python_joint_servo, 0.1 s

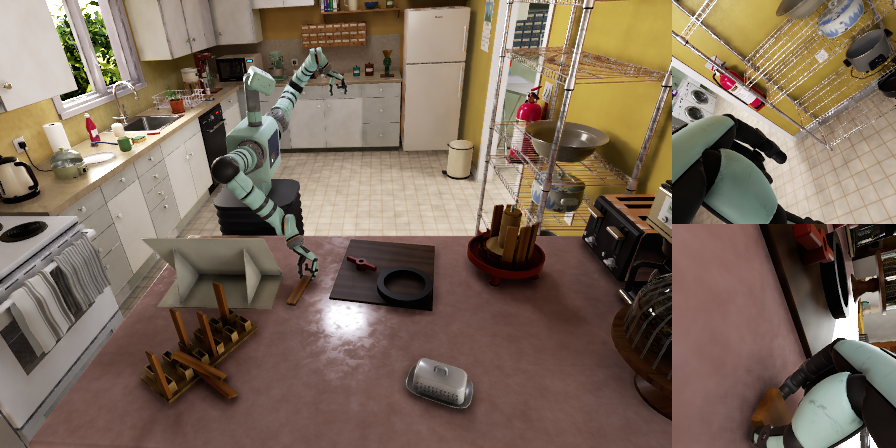R joints 29 109 -77 118 25 -50 98, 303 -586 12, -11 -45 -89, 97 -23 0, 15, tips 12 19 104, 12 58 105, 5 36 57. L joints 103 100 -49 114 146 -132 104, 358 350 458, 0 0 -100, -96 -29 0, 39, tips 13 -4 105, 13 -75 105, 5 -36 62. Torso joints 318. Base. Camera 557 -1711 879, -11 86 -50, 99 9 -5
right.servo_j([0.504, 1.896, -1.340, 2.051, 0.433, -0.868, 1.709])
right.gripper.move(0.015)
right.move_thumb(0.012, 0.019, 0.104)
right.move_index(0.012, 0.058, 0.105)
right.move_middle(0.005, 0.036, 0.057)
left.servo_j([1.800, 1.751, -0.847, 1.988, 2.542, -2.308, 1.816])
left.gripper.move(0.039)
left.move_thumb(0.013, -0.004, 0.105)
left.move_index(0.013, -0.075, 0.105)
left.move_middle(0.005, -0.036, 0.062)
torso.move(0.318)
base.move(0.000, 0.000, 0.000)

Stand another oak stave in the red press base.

right.servo_j([0.505, 1.899, -1.339, 2.051, 0.436, -0.865, 1.705])
right.gripper.move(0.000)
right.move_thumb(0.013, 0.031, 0.102)
right.move_index(0.014, 0.047, 0.103)
right.move_middle(0.005, 0.036, 0.054)
left.servo_j([1.801, 1.750, -0.847, 1.988, 2.543, -2.308, 1.816])
left.move_middle(0.005, -0.037, 0.062)
